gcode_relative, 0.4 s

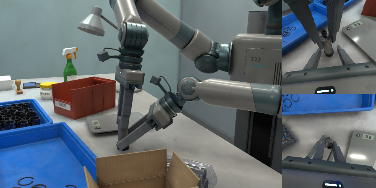R 559 -419 84, 9 -11 -99, -77 -64 0, 30. L 557 -417 26, 20 -74 -65, -97 -26 0, 64. Camera 1288 -74 379, -90 -35 -25, -37 93 0

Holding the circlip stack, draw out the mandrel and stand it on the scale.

T1 G91 G1 X0.2 Y-0.3 Z9.1 A0.0 B0.0 C0.0 S19.7
T2 G91 G1 X0.0 Y0.0 Z0.0 A0.0 B0.0 C0.0 S29.7
